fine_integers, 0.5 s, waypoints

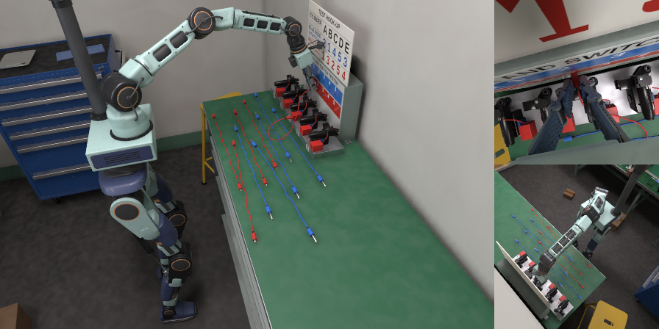R 777 178 1007, 36 0 -93, 3 -100 1, 15. Base. Camera 218 -1159 1772, 14 76 -64, 97 -23 -6
77671,17760,100676,30881,420,5694,1483,0,0,0

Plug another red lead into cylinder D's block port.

64184,10627,103381,29376,-6924,5074,1978,-2,0,1
